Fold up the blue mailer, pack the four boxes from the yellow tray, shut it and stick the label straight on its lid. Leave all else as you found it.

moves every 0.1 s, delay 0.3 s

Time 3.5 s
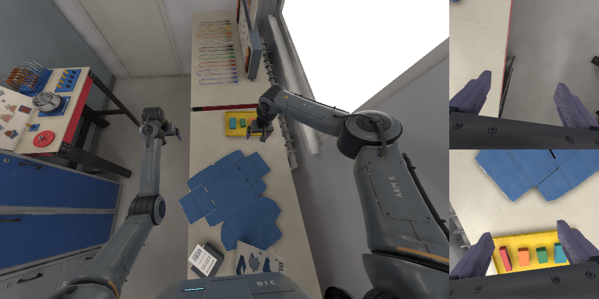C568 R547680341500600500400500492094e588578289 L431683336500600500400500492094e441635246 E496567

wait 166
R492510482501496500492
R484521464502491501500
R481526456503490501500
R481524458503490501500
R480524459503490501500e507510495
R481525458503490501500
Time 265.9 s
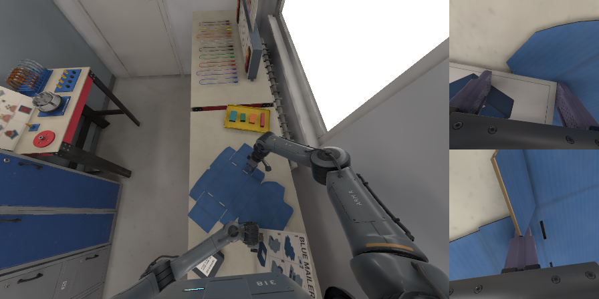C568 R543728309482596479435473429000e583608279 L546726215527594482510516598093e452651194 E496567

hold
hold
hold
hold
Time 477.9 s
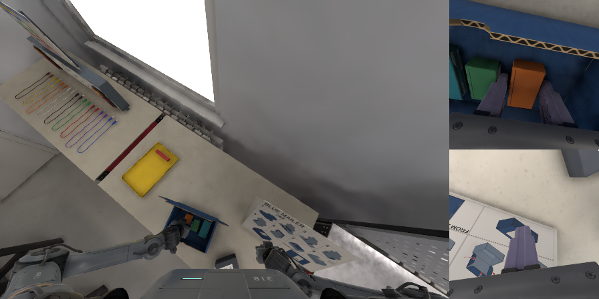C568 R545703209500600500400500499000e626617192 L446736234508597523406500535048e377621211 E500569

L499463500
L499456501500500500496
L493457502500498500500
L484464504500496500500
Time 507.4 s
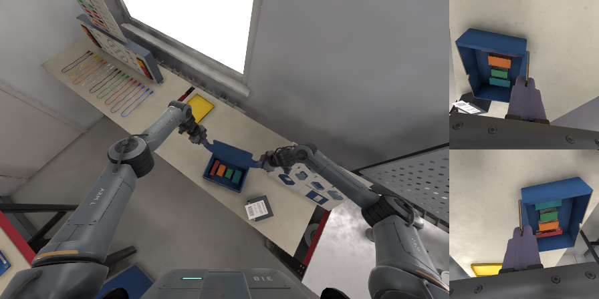C569 R547704305466593515461500408002e618620242 L475704335535593486537500593002e435604282 E500569

R493502493500518496500 L499501491503482502500
R493502493500518497500 L499501491502482502500
R493502492500518497500 L500502491502481502500
R493502492500519497500 L500502490502481502500
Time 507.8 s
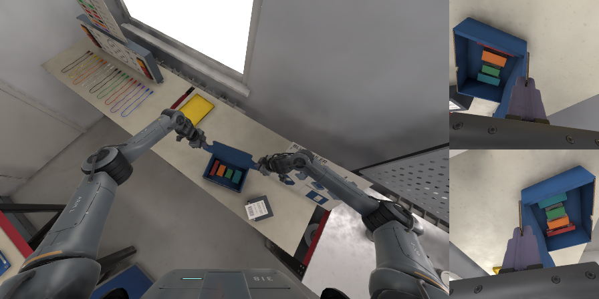C569 R545704302474594524439503421002e619622238 L474704332535594498513497599002e416609276 E500569

R493502493499519497500 L500502490501482502500
R493502495499518498500 L501502491501482502500
R492503495499518498500 L502503491500481502500
R492503494499518499500 L503503491500481502500
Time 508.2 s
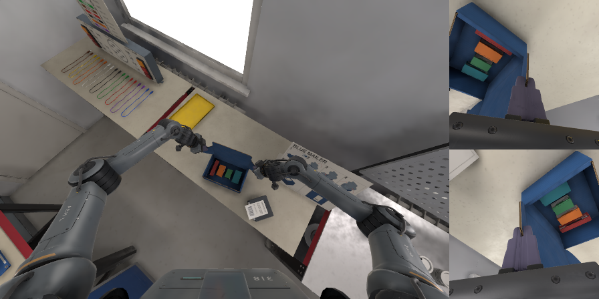C569 R543705299484594531419506441002e617626235 L473705328533594510485495599002e405614269 E500569

R492504494499518499500 L502504490500482502500
R492504494499518498500e481515501 L502504490500482501500e497506493
R491504494499518499500 L502504490500482501500
R491505494499518500500 L502504490499482501500
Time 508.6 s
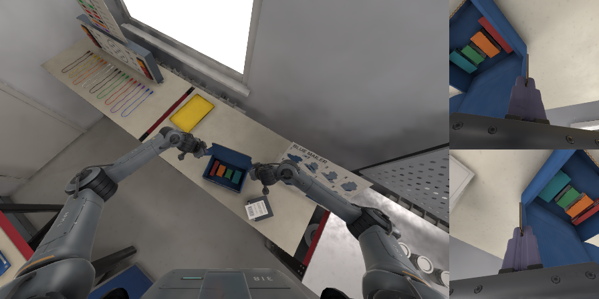C569 R540705297493594534406506466002e612631233 L474705324528594519458494590002e401618263 E500569

R491505495498518500500 L503505490498482501500
R491505496498517501500 L504505491498482501500
R491506496498517502500 L504505491497482500500
R491506496498517502500 L504506491497482500500
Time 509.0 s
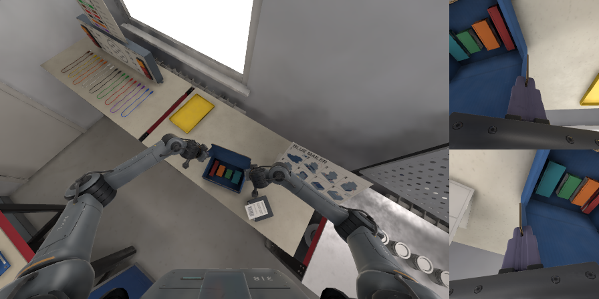C569 R537705296503594535400505493002e605636232 L475705321523594526434495575002e400621259 E500569

R490507496498518502500 L504506490497483500500
R490507495498518503500 L503507490497483499500
R490509493501514502500 L502509488499485498500
R490511490505510500500 L500512487503489496500
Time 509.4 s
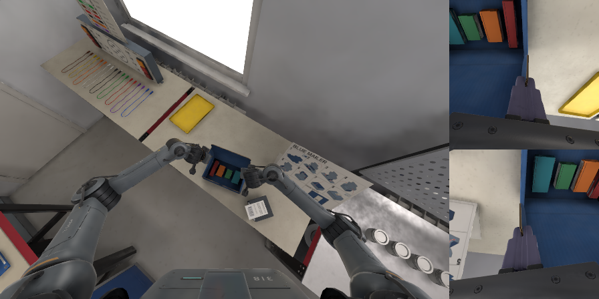C569 R533705295510594534402503521002e596642228 L477706319517594531416497554002e401625257 E500569

R490513489508505498500 L498514486507494495500
R492515488510501497500 L496515486509498495500
R493515488510500497500 L496515487510499495500e483497486
R494516489511499496500 L497516488511500495500
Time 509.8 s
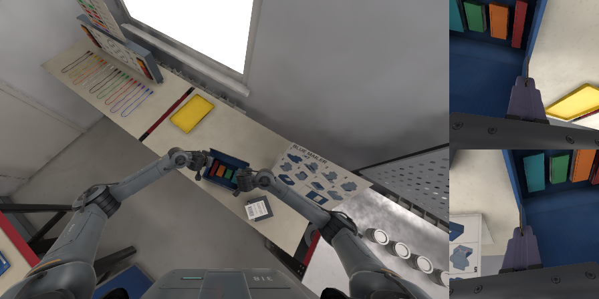C569 R530707293517591538409500540002e595643230 L477708315516591539407501537002e400629251 E500569

R495517489512499495500 L496517487511500495500
R496519490513499495500 L497518487512500495500
R497520490514499494500 L497520487514500495500
R498521491515499494500 L497521488515500494500
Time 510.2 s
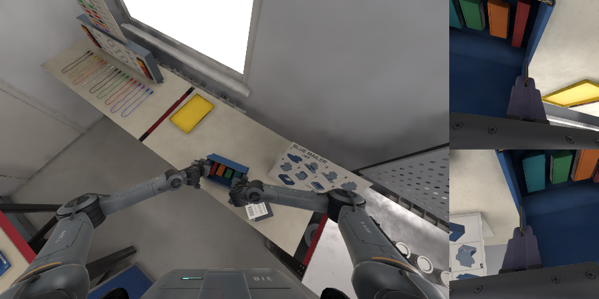C569 R528713288524580555409499542002e597632249 L476713310523580555406502535002e391628244 E500569

R498521493515499494500 L497521490516501494500
R498522494515499494500 L497521492516500495500
R498522493515500495500 L498521492515500494500
R498516495510500497500 L499515493510500496500
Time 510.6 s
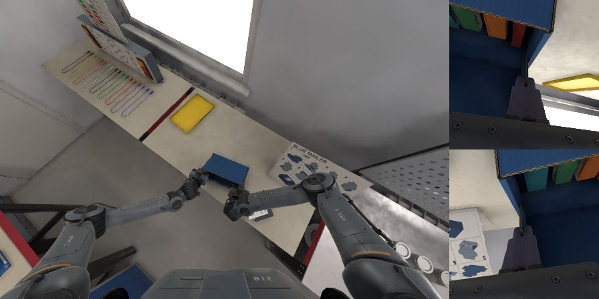C569 R526720284531561573409498541002e579629261 L474720306530562573407503536002e392632237 E500569

L500507496504500499500
hold
R499502499498500501500
hold
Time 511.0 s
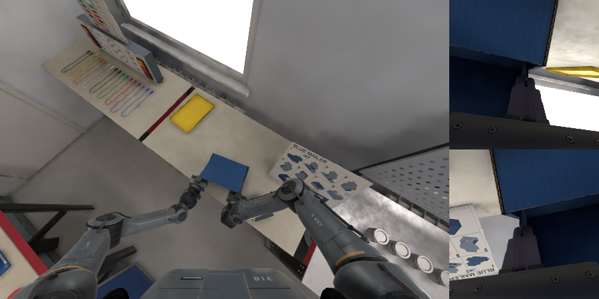C569 R525726282535542584408497540002e562635258 L473727303534543584407503536002e401641230 E500569

R500500500500500500500
hold
hold
hold
hold
R500500500500500500524 L501501500499500500524
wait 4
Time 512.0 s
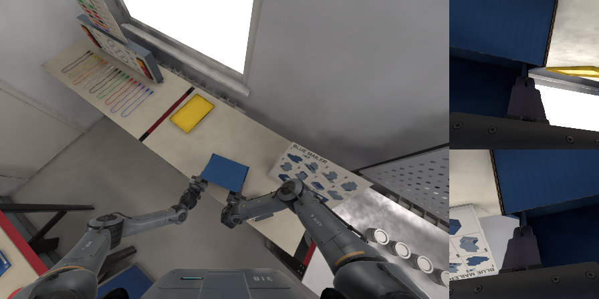C569 R525726282535542584408497540002e561635257 L473727303534543584407503536002e402641230 E500569

hold
hold
hold
R498498495499500501500 L498497496
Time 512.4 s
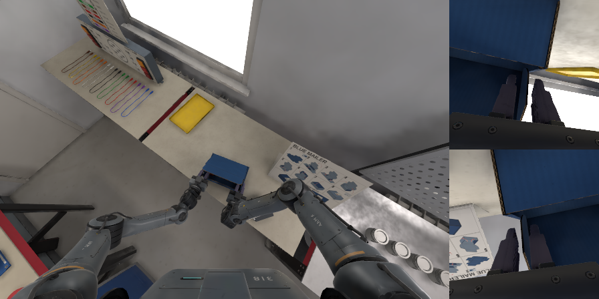C569 R525726282535542584408497540026e561635257 L473727303534544583407503536026e402641230 E500569

R494493485497500501500 L494491486499500501500
R494490479495500501500 L492485477497501501500
R499490480493501501500 L491480474495503501500
R508492486489502501500 L494474473494506501500
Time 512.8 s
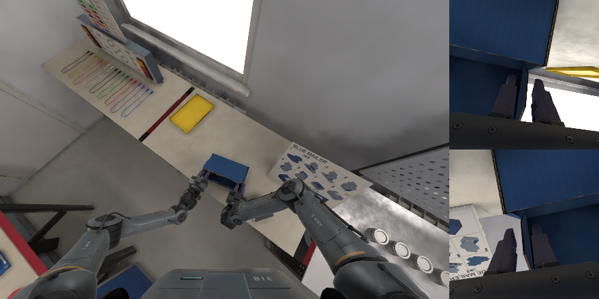C569 R525725280535543583408497540026e561635257 L473726302534544583407503536026e401641230 E500569

R515495489485503502500 L496467472491508501500e461468501
R519497492484502502474 L502464473489509500474e463465504
R519498495483500502500 L511463477488509499500e471469505
R518499498483498502500 L522464480488509499500e481475508
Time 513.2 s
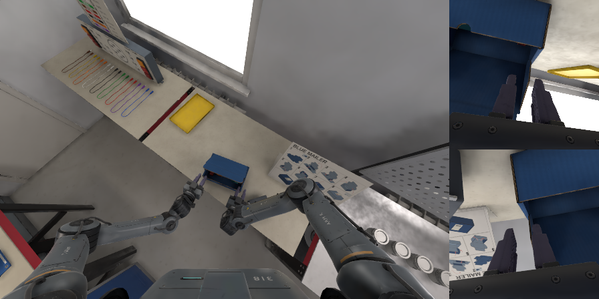C569 R526722272536555575409501542026e569634258 L469716290538552577409505542026e388634227 E500569

R517500502484496501500 L530464484488508499500
R515501506484494501500 L535466487487507499500
R515502508485492501500 L538470491487506499500
R514503510485491501500 L540475495487505500500
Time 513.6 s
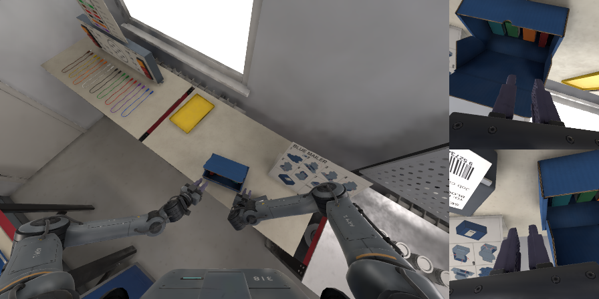C569 R534721270533574559409509540009e588632254 L475699280547564561415514551022e375620229 E500569

R513503511485490501500 L542481500487503502500
R513502512487489502500 L544485505488501504500e537510543
R513502513489488502500 L545488508489500505500e548512546
R512502515490487501500 L536491508491500504500e545510536
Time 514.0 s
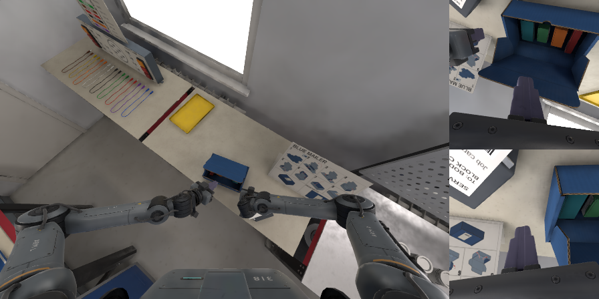C569 R540722274526586543405516525000e603631244 L492687276551574544420524554000e377618237 E500569

R510503515491487501500 L517496505
R508504516493486501500 L504499501498500501500
R505505517495485502500 L500500500
R506505519496484502500
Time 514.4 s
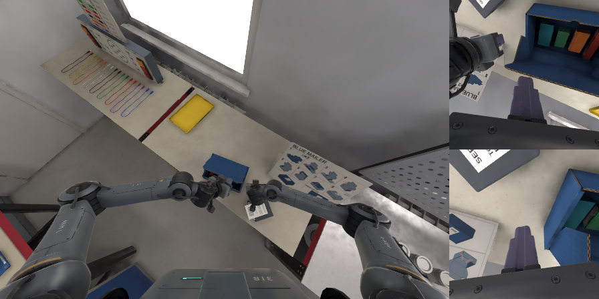C569 R544723281517593532401516504000e607632237 L507683279547582533418527551000e393623255 E500569

R505505520498483502500
R504504521499482502500e506486514
R504504520499482503500e505487514
R504505521499482503500
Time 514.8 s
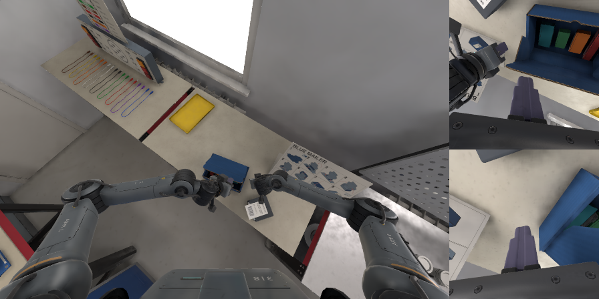C569 R547726289507596528403513479000e609628241 L507683280547582532418527551000e395623256 E500569

R505505520499482502500
R504505520499482502500
R504505520499482503500
R504505520499483503500
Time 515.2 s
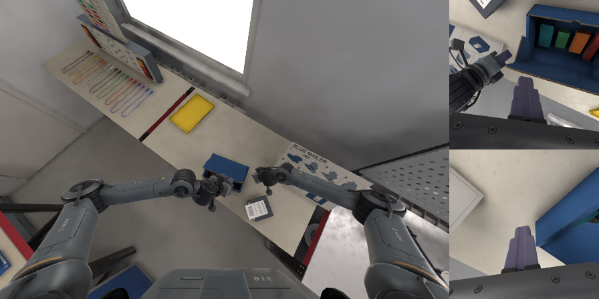C569 R550727297496596527412509453000e613622246 L508682279547582532418527551000e396622256 E500569

R504505519499483502500
R502505519499482503500
R499505519499483503500
R491507518500484504500
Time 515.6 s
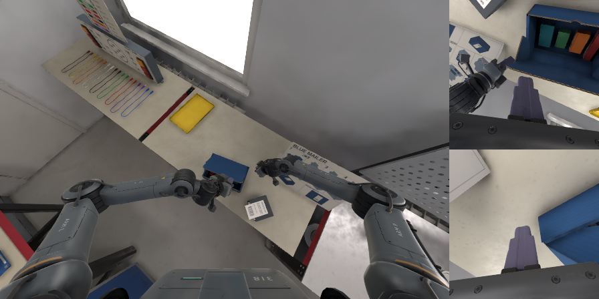C569 R552729306486596523428506431000e612619250 L508682279547582532418527551000e396622256 E500569

R475509516501486505500
R462511514502488506500e469507516
R453511514502489507500
R455510511502491506500
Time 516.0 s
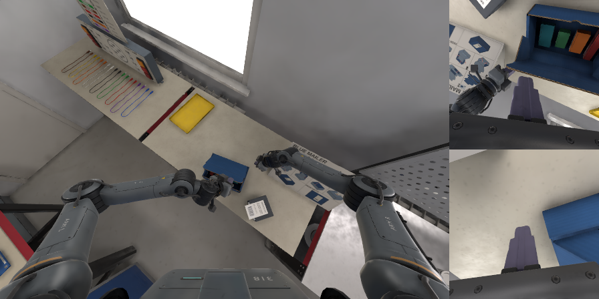C569 R549732314475595517447502415000e606619256 L508682279547582532418527551000e396622256 E500569

R464508505502495504500
R475507500501498502500
R481505498
R486502498
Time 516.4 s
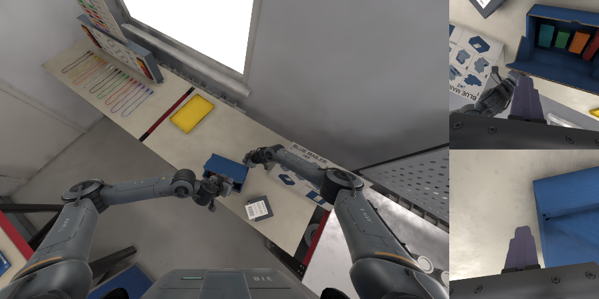C569 R530737319464592515461500408000e591623262 L508682279547582532418527551000e397623256 E500569

R493500498
R499500499
hold
hold
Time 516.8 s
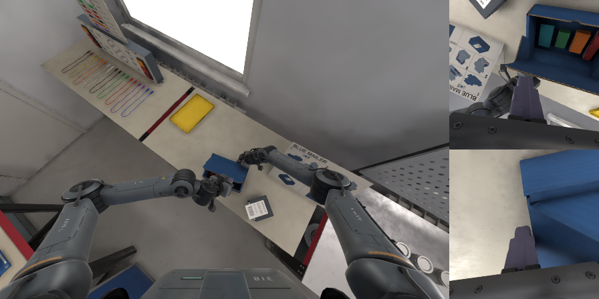C569 R523738319463591516462500408000e584626263 L508682279547582532418527551000e397622256 E500569

hold
L501507503498499502500
L503514507496498504500
L504514507496499504500
L502510506497499503500
L501508505499499503500
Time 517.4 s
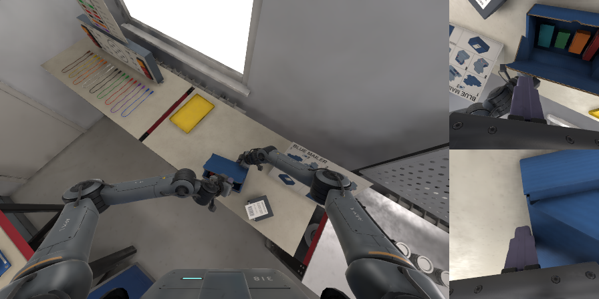C569 R522739318463591516461500408000e584626263 L508683279546583531418526550000e398623256 E500569

L502507504501499502500
L500510499503499500500
L497514494505499500500
L495517491506499500500
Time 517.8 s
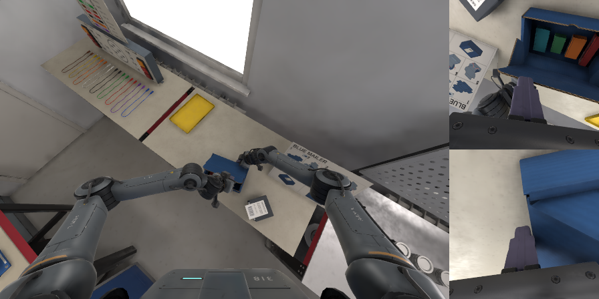C569 R523738319463591516461500408000e584626263 L510688282541587528416524548000e403625258 E500569

L496517492507499499500
L496517494507498499500e493498497
L497516496507498499500
L498516498507499499500
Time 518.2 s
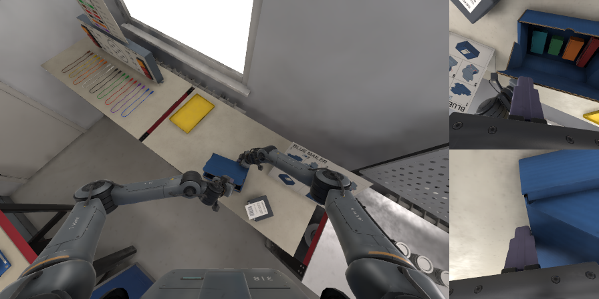C569 R523738319463591516461500408000e584626263 L509692279540585534415521548000e401626255 E500569

L498516498506499499500
L499516500506498499500
L499516501507498499500
L500518502507498499500
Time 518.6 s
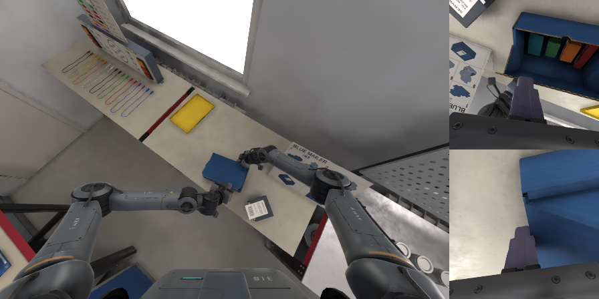C569 R523738319463591516461501408000e584625263 L507698275541581542415518549000e399625254 E500569

L500519503508498499500
L500520503508498498500
L500520502508499499500e518509500
L501521504508498499500e520510499
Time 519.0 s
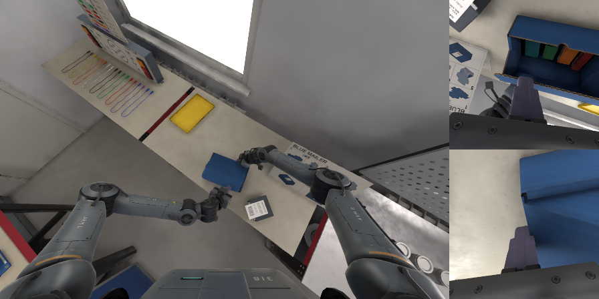C569 R523738320463591516461501408000e584625263 L506704272540577549414515548000e402627254 E500569

L502522508506498500500e519512497
L504522511502498502500e514510496
L505520514498498503500e510506498
L506516516493499504500
